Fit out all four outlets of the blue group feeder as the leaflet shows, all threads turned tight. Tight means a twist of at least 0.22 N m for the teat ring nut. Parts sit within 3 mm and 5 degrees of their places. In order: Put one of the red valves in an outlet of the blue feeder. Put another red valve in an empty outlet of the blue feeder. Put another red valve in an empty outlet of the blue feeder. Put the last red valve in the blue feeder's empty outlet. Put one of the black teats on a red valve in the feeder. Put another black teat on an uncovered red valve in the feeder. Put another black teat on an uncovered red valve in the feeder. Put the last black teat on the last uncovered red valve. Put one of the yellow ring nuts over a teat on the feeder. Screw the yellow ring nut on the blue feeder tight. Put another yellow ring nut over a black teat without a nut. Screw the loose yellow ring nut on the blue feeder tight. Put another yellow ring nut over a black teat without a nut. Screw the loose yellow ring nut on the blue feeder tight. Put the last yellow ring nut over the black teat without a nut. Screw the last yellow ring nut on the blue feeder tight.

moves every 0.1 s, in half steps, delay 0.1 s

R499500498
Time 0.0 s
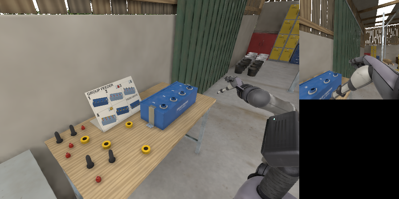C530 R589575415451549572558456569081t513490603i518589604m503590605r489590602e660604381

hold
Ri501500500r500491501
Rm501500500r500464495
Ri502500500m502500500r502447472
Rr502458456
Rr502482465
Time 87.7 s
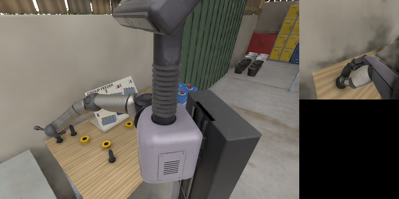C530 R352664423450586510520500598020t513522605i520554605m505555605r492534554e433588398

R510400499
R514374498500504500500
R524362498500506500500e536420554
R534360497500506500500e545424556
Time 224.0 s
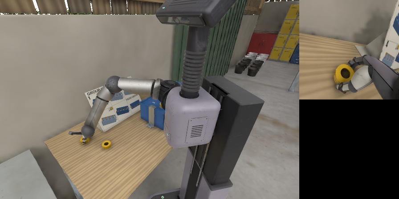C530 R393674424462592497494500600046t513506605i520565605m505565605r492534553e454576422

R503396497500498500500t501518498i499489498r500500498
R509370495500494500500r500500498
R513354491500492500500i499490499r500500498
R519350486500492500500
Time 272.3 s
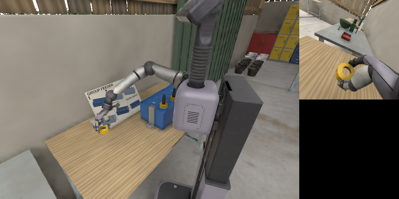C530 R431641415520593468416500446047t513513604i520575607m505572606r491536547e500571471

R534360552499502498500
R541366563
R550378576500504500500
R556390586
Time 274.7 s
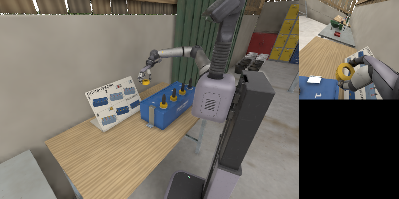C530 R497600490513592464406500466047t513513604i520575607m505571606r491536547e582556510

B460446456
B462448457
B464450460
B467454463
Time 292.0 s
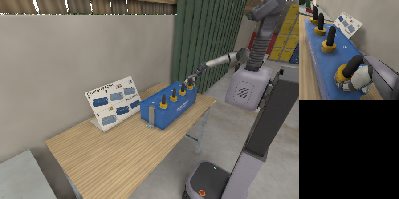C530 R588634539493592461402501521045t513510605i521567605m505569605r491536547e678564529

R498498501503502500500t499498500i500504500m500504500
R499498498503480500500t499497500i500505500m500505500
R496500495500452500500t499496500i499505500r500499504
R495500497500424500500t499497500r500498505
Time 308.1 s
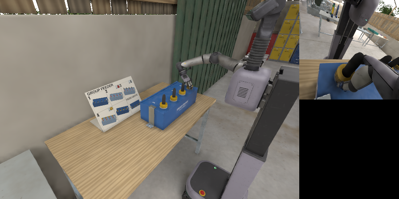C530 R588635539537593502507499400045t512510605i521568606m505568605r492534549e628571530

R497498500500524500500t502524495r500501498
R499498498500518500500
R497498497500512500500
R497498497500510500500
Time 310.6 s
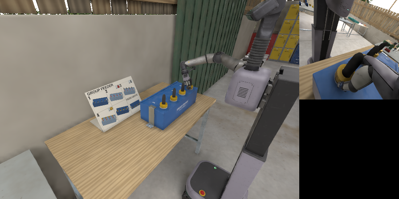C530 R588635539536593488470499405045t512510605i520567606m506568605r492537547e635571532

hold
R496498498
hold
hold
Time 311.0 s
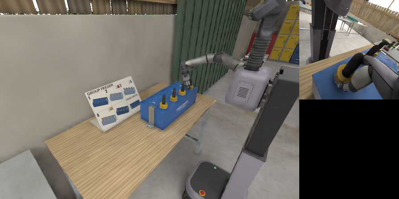C530 R588635539536593488467500406045t512510605i520567606m506568605r492537547e636571532

Rt503513499i499494500m500494499
R496496498t500501500i499500500m500500501
Rt500499500i500502500m500502500
R496490498t500498500i500503500m500503500
R499470498t500497500i500503500m500504500
R500446497t500493500i500507500m500507500r500499502
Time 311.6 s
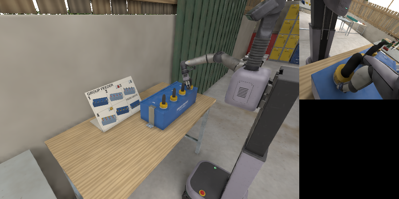C530 R587634539535593488466500406051t511507605i521570606m506571606r492537547e636570532

R500412497t501486499i500514499m500514499r500499504
R502386496t501484498i499516498m499516499r500499504
R505374493t501489499r500499505
R512376487r500499504
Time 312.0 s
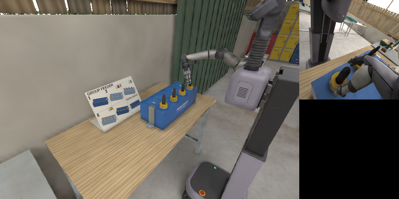C530 R587619539535593488466501406081t512492604i520586605m506586605r492535551e638564532

R529398472m500502500r500499504
R547424457i500501500
R558452448
R557470446
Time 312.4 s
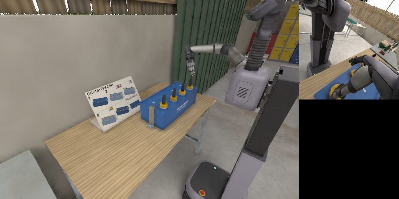C530 R593602534535593488466501406081t513489603i520589604m505590605r492534555e646556531

R549480453
R540486460
R525490473
hold
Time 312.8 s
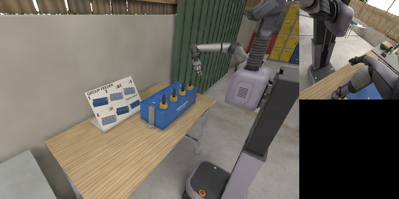C530 R601598527535593488466501406081t513489603i520589604m505590605r492534555e659554530

hold
hold
hold
hold
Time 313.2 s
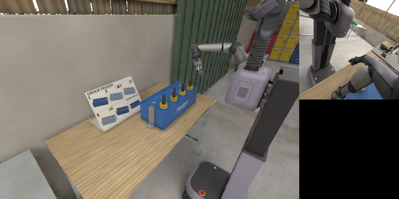C530 R602598526536593488466501406081t513489603i520589604m505590605r492534555e661554530

hold
hold
hold
hold
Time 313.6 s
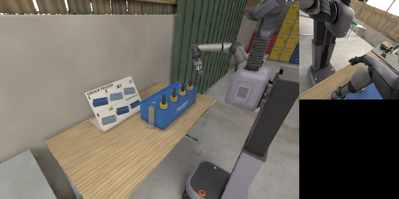C530 R602598526536593488466501406081t513489603i520589604m505590605r492534555e661554530

hold
hold
hold
hold
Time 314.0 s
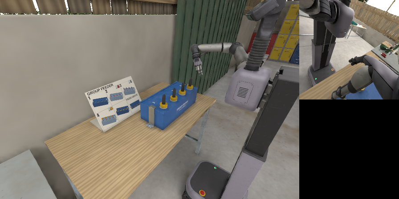C530 R602598526536593488466501406081t513489603i520589604m505590605r492534555e661554530

done
